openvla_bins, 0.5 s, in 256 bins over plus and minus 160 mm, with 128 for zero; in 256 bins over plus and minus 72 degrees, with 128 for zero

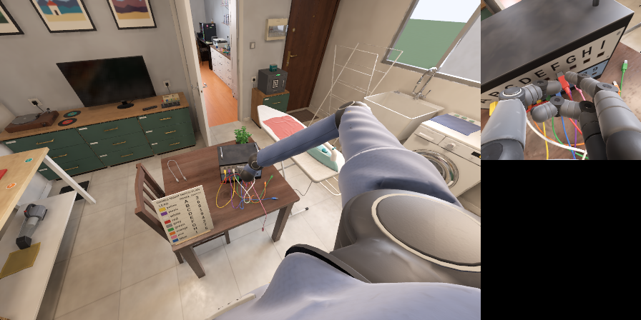R 35 73 1145, -1 -2 100, 94 35 1, 0, tips 0 -10 165, 15 16 178, -15 -25 119. Base. Camera 1738, 0 -72 -69

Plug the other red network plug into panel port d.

127 126 129 128 128 128 0 128 128 128 128 128 128 128 128 128 128 128 128
